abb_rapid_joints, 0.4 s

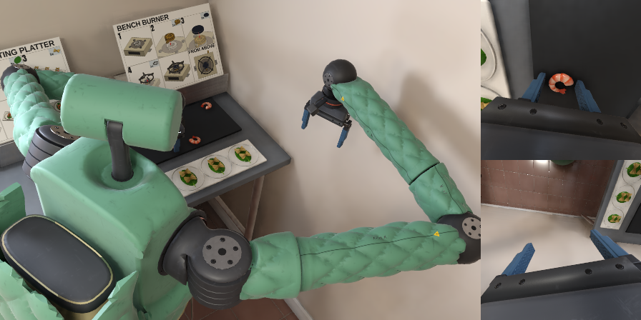R joints 93 48 -78 116 -83 102 -111, 679 -176 415, 0 0 -100, 0 100 0, 110. L joints 55 64 -76 111 69 -78 20, 664 385 25, 0 0 -100, 45 90 0, 58. Torso joints 807. Base. Camera -382 -510 1365, 61 34 -71, 57 -81 10
T_ROB_R: MoveAbsJ [92.7,48.0,-78.1,116.1,-82.5,101.6,-111.0], vmax, fine, tool0;
T_ROB_R: g_MoveTo 110.0;
T_ROB_L: MoveAbsJ [55.1,64.2,-76.2,110.6,69.2,-78.2,20.3], vmax, fine, tool0;
T_ROB_L: g_MoveTo 58.2;
Set_torso [806.8];
Set_base [0.0,0.0,0.0];

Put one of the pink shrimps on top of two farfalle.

T_ROB_L: MoveAbsJ [55.1,64.3,-76.2,110.6,69.3,-78.2,20.2], vmax, fine, tool0;
T_ROB_L: g_MoveTo 38.2;
